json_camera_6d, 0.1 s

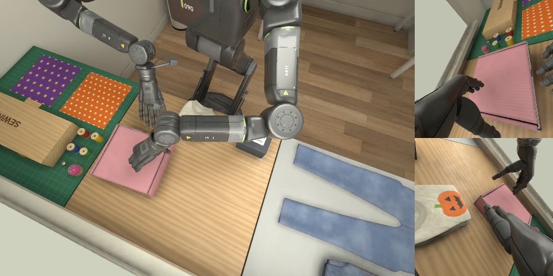R -204 -138 796, 1 27 96, -1 96 -27, 27, tips 55 104 74, 27 143 96, 4 150 107, -17 145 98, -40 123 85. L -200 66 681, 5 39 92, 96 -27 7, 96, tips 15 11 123, 21 -105 125, 4 -104 125, -13 -105 122, -28 -103 103. Base. Camera 779, -1 -37 -93
{"right": {"position": [-0.204, -0.138, 0.796], "rotation": [1.000, 0.003, -0.012, -0.006, 0.962, -0.273], "gripper": 0.027, "thumb": [0.055, 0.104, 0.074], "index": [0.027, 0.143, 0.096], "middle": [0.004, 0.150, 0.107], "ring": [-0.017, 0.145, 0.098], "little": [-0.040, 0.123, 0.085]}, "left": {"position": [-0.200, 0.066, 0.681], "rotation": [-0.278, -0.877, 0.392, 0.959, -0.275, 0.066], "gripper": 0.096, "thumb": [0.015, 0.011, 0.123], "index": [0.021, -0.105, 0.125], "middle": [0.004, -0.104, 0.125], "ring": [-0.013, -0.105, 0.122], "little": [-0.028, -0.103, 0.103]}, "base": [0.000, 0.000, 0.000]}

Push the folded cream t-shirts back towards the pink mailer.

{"right": {"position": [-0.205, -0.136, 0.796], "rotation": [1.000, 0.003, -0.012, -0.006, 0.962, -0.273], "gripper": 0.028, "thumb": [0.056, 0.104, 0.074], "index": [0.027, 0.144, 0.097], "middle": [0.004, 0.153, 0.102], "ring": [-0.017, 0.145, 0.097], "little": [-0.040, 0.123, 0.085]}, "left": {"position": [-0.201, 0.069, 0.681], "rotation": [-0.278, -0.878, 0.390, 0.959, -0.275, 0.065], "gripper": 0.096, "thumb": [0.016, 0.010, 0.123], "index": [0.021, -0.104, 0.125], "middle": [0.004, -0.104, 0.125], "ring": [-0.013, -0.105, 0.122], "little": [-0.028, -0.103, 0.103]}, "base": [-0.011, 0.000, 0.000]}
